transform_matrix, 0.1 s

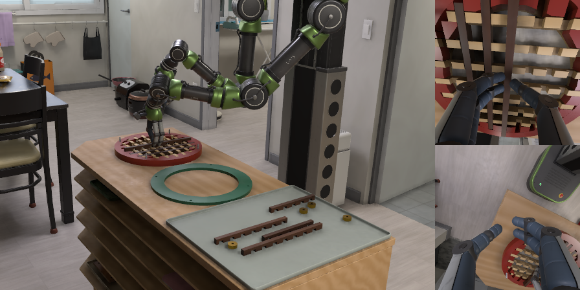R 380 -402 973, 0 0 -100, -50 87 0, 17, tips 0 -17 145, 12 16 146, -12 16 146. L 557 -169 883, -2 6 -100, -4 -100 -6, 7, tips 0 12 146, 12 -12 146, -12 -11 147. Base. Camera 1501 1530 1527, -56 -76 -32, -81 58 3
right matrix: -0.865 -0.501 0.004 0.380 -0.501 0.865 0.005 -0.402 -0.006 0.002 -1.000 0.973; gripper: 0.017; thumb: 0.000 -0.017 0.145; index: 0.012 0.016 0.146; middle: -0.012 0.016 0.146
left matrix: 0.999 -0.044 -0.022 0.557 -0.043 -0.997 0.063 -0.169 -0.025 -0.062 -0.998 0.883; gripper: 0.007; thumb: 0.000 0.012 0.146; index: 0.012 -0.012 0.146; middle: -0.012 -0.011 0.147
base: 0.000 0.000 0.000

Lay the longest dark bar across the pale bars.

right matrix: -0.865 -0.501 0.005 0.380 -0.501 0.865 0.004 -0.402 -0.006 0.001 -1.000 0.973; thumb: 0.000 -0.017 0.146; index: 0.012 0.016 0.147; middle: -0.012 0.016 0.147
left matrix: 0.998 -0.053 -0.023 0.558 -0.051 -0.997 0.064 -0.169 -0.026 -0.063 -0.998 0.883; gripper: 0.000; thumb: 0.000 0.001 0.141; index: 0.012 -0.003 0.142; middle: -0.012 0.000 0.143
